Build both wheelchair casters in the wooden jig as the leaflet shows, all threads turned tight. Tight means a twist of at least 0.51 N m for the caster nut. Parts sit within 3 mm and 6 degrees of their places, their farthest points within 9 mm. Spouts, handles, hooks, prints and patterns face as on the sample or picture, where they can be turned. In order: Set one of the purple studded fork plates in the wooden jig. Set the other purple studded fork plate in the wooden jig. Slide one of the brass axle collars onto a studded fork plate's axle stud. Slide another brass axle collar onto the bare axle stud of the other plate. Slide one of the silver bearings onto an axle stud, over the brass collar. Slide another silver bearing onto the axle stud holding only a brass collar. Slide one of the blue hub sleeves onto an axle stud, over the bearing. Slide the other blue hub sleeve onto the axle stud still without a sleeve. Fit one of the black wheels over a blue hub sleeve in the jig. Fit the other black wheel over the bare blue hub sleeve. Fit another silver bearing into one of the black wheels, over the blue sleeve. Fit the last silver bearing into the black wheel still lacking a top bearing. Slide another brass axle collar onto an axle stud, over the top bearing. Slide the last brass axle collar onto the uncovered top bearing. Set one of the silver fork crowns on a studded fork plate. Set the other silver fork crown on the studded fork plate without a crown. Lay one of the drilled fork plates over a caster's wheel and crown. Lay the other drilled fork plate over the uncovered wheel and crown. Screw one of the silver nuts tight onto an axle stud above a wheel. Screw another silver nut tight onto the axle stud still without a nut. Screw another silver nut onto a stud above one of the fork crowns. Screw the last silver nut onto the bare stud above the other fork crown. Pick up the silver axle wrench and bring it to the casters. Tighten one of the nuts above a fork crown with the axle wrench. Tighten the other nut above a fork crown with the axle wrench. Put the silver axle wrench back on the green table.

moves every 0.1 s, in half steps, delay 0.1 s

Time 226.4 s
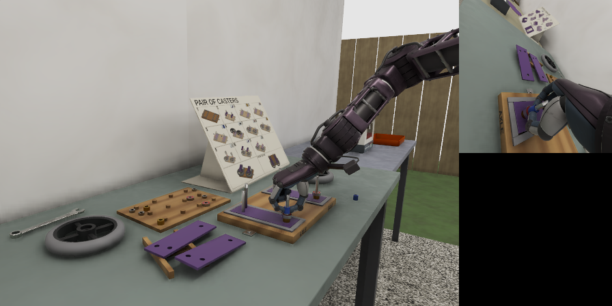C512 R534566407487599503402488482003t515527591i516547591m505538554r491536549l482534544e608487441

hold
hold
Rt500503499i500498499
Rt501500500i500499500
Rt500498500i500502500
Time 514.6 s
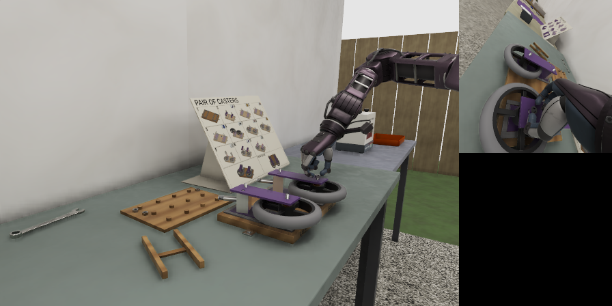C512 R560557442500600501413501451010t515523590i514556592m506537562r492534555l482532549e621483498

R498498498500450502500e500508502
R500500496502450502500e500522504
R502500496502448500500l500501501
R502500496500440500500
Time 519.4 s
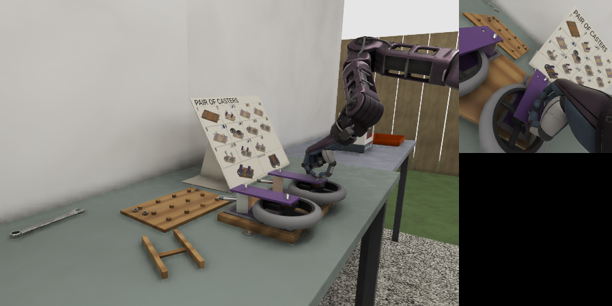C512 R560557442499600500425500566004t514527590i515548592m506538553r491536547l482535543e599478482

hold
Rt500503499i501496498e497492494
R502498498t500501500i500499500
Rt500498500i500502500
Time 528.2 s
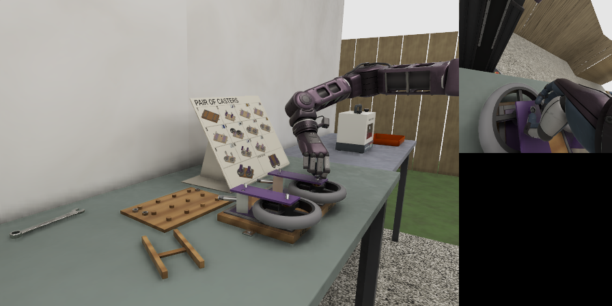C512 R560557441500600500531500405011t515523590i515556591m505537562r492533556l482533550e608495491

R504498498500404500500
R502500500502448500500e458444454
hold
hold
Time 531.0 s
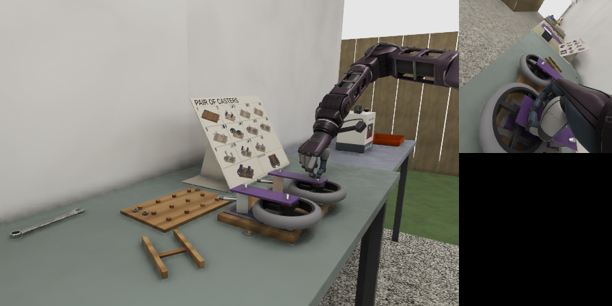C512 R560557442501600500425501434003t514527590i515548592m505537554r492534548l482534544e619480496

R502500498500558500500
R502502498500568502500
R502500498500580502500
R502500498500596500500r500501499e462530483
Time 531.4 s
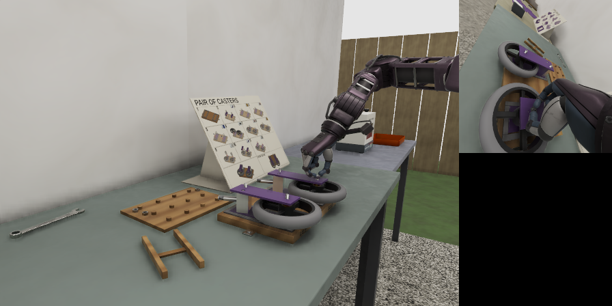C512 R560557442501600500402501479003t514527590i515548592m505538552r491535548l482535543e621490498

R504500498500608500500e435510466
R503502494500612500500e406470442
R503502494502610500500e387412410
R504500496504576502500e414412417
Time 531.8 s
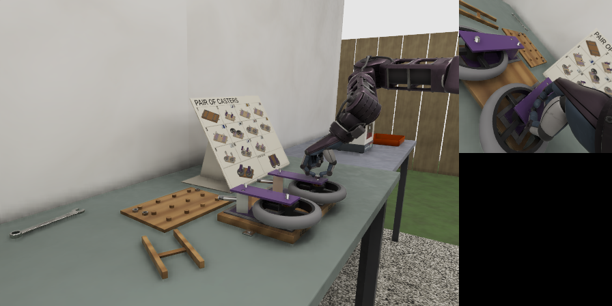C512 R560557442501600498411502545003t514527590i515548592m505538552r491536547l482535543e610490492

R502498498504534502500
hold
hold
hold
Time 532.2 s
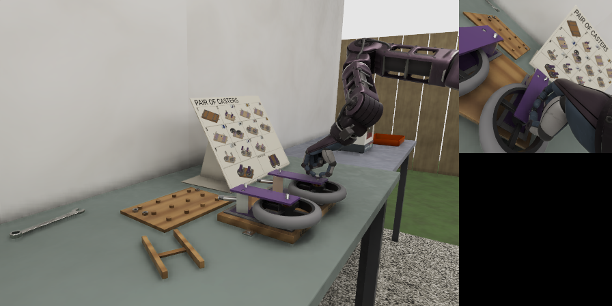C512 R560557442500600500424500565003t514527590i515548592m505538552r491536547l482535543e599479482

Rt501503499i501495497e495488490
Rt500501500i500499500
R500498496t500498500i500502500
R500498496500492500500t500496500i500504500
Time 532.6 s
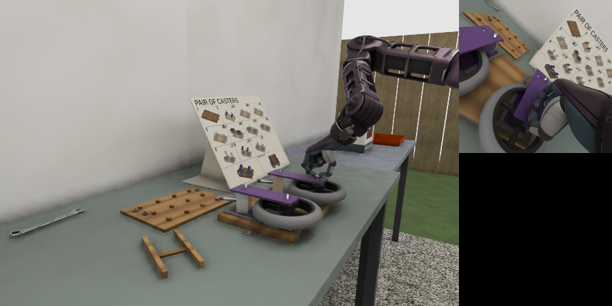C512 R560557442500600500424500565003t514527590i515548592m505538552r491536547l482535543e599477481

R500500498500454500500t500494501i499508500m500500502r500499501l500499501e528488522
R500500498500414500500t500497501i499507500m500499505r500498503l500500502e561496553
R500498498500392500500r500499505l500499503e587526575
R500498498500388500500t500501500i500501500m500500505r500499504l501498503e593544574
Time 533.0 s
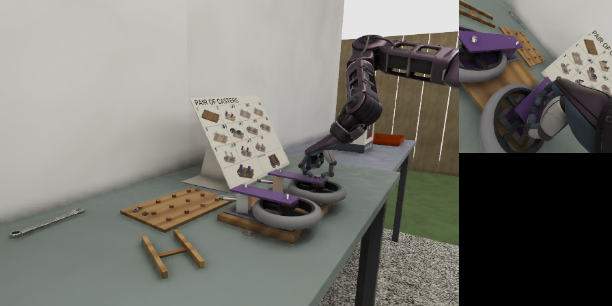C512 R560557442501600500405501530012t514522591i515556592m505537555r492534549l482535544e604476486

R498500498500396502500m500500505l501499504e579546555
R498500496500408502500r500500502l500500503e555528535
R497500494498424500500m500499503r500500502e530510517
R498498496498436500500l500500501e510494505
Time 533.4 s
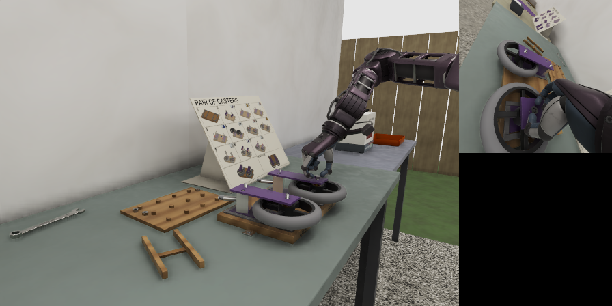C512 R560557442501600501408501461011t514523591i515556592m505537561r492534553l482533548e619484497

R500500496500444500500r500500502l500500501e502496500
R500498498500450502500e500508500
R500498498500450500500e502520504
R500500496500448500500r500500501
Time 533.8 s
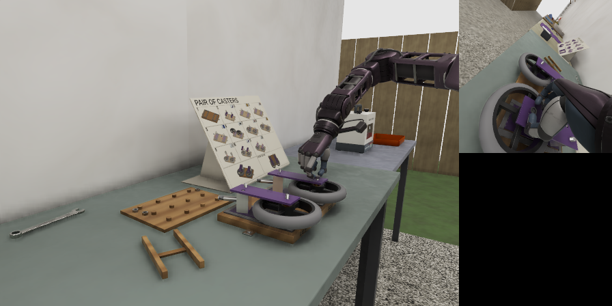C512 R560557442500600500429500429010t514523590i515556592m505536562r492534555l482534549e620484497

R501502494500440500500l501499500
R501500494500432500500
R504500496500416500500
R504500496500402500500e452530474
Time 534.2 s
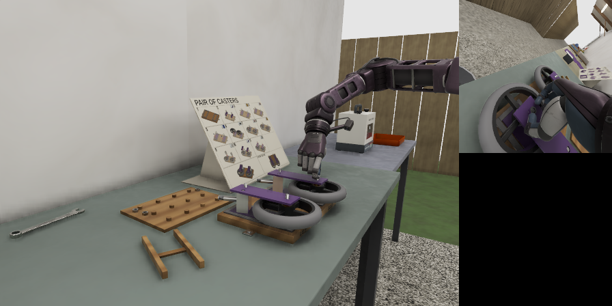C512 R560557441500600500467501406010t514523590i515556592m505536562r492534555l482533550e618490497

R503500494500390500500e434518460
R501500494500386500500l500500501e425504448
R504500496500384500500
R504498498500390500500
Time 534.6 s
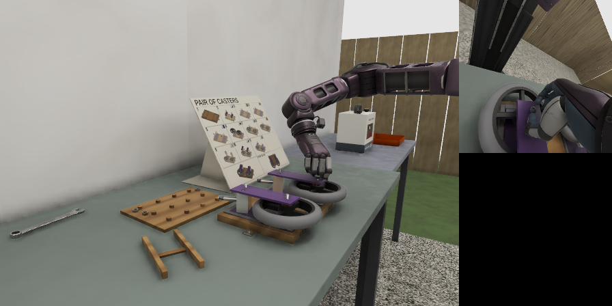C512 R560557441500600500542500409010t514523590i515556592m505536562r492534556l482533550e606495490

R504500498500428500500e445438443
hold
hold
R502500502502500500500
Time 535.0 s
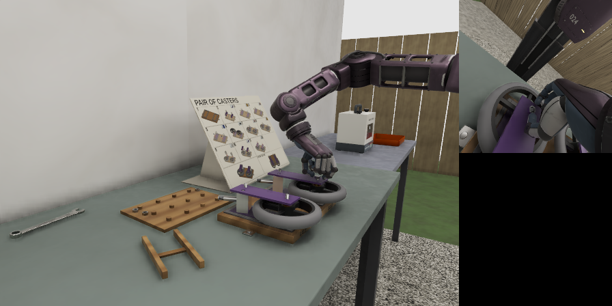C512 R560557440500600499576499435010t514523590i515556592m505536562r492534556l482533550e595488479

hold
hold
R502496496t500505500i500494500
R502496498
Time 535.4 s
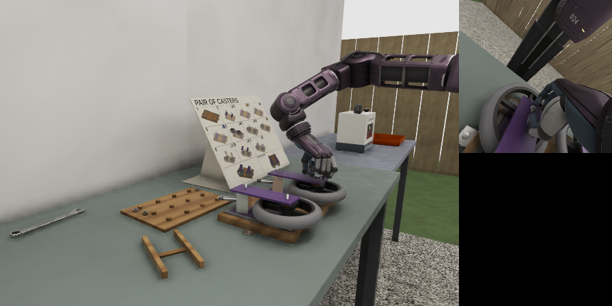C512 R560557441500600500576500435010t514523591i515556592m505536562r492534556l482533550e595487479

Ri500494500
Rt501497500i501494500
Rt501497500i501494500
Ri501494499
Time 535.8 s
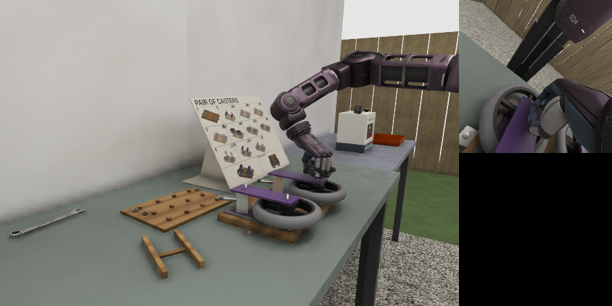C512 R560557441500600500576500435004t514526591i515548593m505536562r492534556l482533550e595487479

Rt500501499i500498498l500500499
R500500500500508502500t500505498i501496497m500500499r500500498l500500498
R498502500500546502500t500507497i501494495m500500497
R498500500502588500500r500500497l501500498
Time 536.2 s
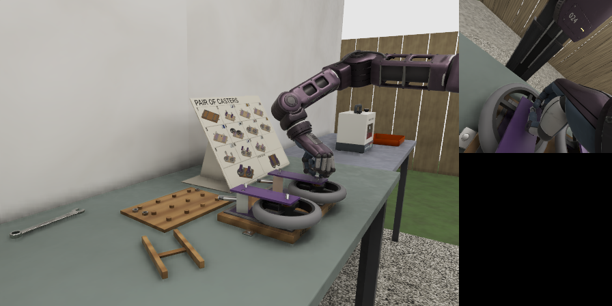C512 R560557441500600500572500431003t515526590i516547592m505536561r492534555l482533549e595487480

R498500500500610500500t500507498i501492496m500500497l501500498
R498500500500616500500t501506498m500500497r500500498
R498500500500614500500r500500498l500500498e575492552
R498500500500608500500m500500497r500500498l500500498
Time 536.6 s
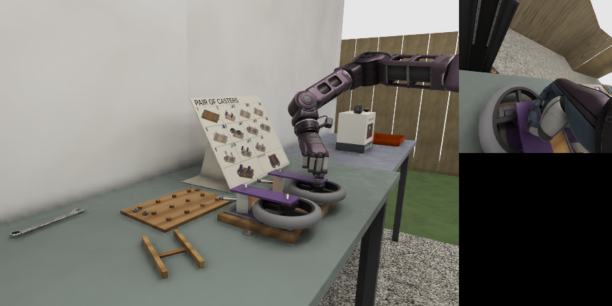C512 R560557441500600501504501400003t514526590i515547592m506536557r492533552l483533547e607486490

R500500500498594502500e550474526
R500500500498578502500m500500497r500500498l500501498e531476513
R502500500498564500500e518474504
R502500498500554500500e510480501
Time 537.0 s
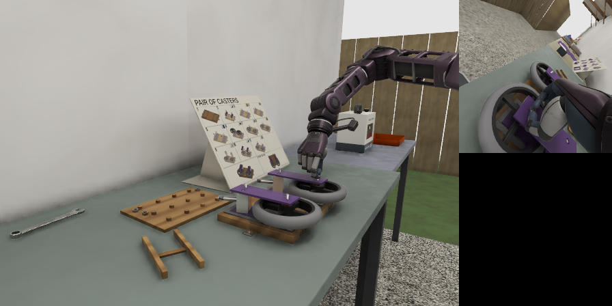C512 R559557442500600501440501420003t515526590i515547592m506536554r492533550l482534544e618480496

R504502496500548500500m500501499r500501498l500501499e513504507
R504502496500550500500e520534516
R504502498500554500500
R502502498500558500500
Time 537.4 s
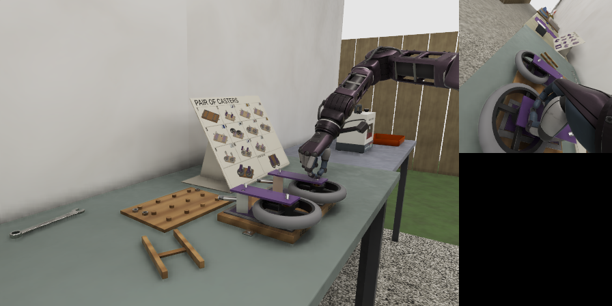C512 R560557442501600501419501442003t514526590i515547592m506537553r492534548l482534544e620482497

R502502498500568502500
R502500498500582502500r500501499l500501499
R504500498500598500500e458526480
R504502496500608500500e428502462
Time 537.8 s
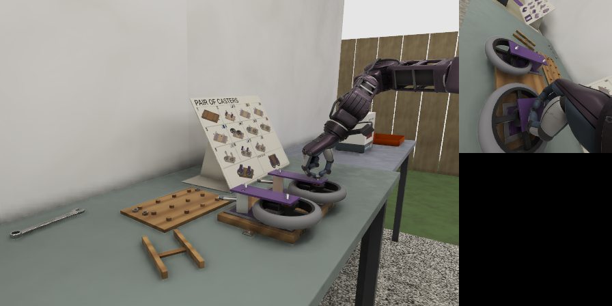C512 R560557442500600500400500490003t514526590i515547592m506537553r492535547l482535543e621491498

R503502494500612500500e402462437
R503502492502608500500e385408402
R504500496504572500500e418414417
hold
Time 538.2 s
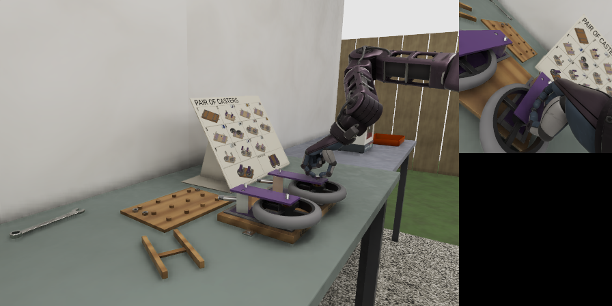C512 R560557442500600499420500560003t513527590i515548593m506537553r492535547l482536543e603483486

R502500498502508500500
hold
hold
R502498498t501503499i501495497r500501500e497490492
